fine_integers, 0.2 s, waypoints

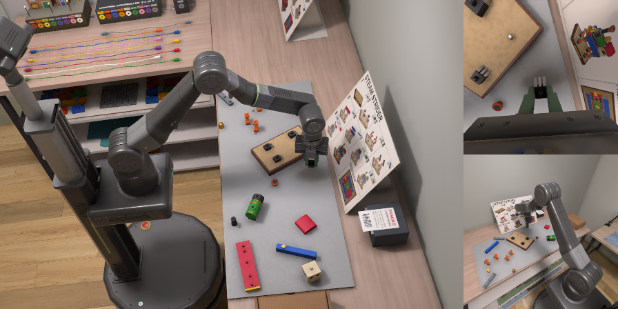R 693 -20 77, -1 -1 -100, 97 -25 0, 21. Base. Camera 524 -1143 1548, -6 63 -77, 99 -5 -12
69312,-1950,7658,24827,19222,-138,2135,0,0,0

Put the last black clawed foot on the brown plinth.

68477,2624,7672,27832,14574,-151,0,-2,-4,-2
